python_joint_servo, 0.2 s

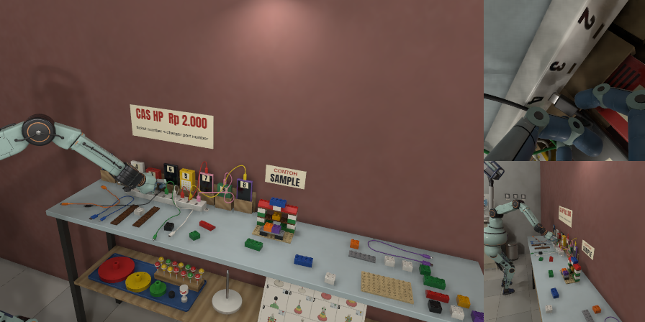R joints 56 59 71 89 35 -117, 512 -569 48, 75 -19 -64, 63 -8 77, 31, tips 0 28 102, 18 11 133, -19 10 133. Torso joints 282. Base. Camera -866 -1158 829, 91 13 -39, 15 -99 4
arm.servo_j([0.973, 1.035, 1.231, 1.552, 0.613, -2.042])
arm.gripper.move(0.031)
arm.move_thumb(0.000, 0.028, 0.102)
arm.move_index(0.018, 0.011, 0.133)
arm.move_middle(-0.019, 0.010, 0.133)
torso.move(0.282)
base.move(0.000, 0.000, 0.000)

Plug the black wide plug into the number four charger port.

arm.servo_j([0.972, 1.053, 1.196, 1.530, 0.611, -2.014])
arm.move_index(0.019, 0.011, 0.133)
arm.move_middle(-0.019, 0.011, 0.133)
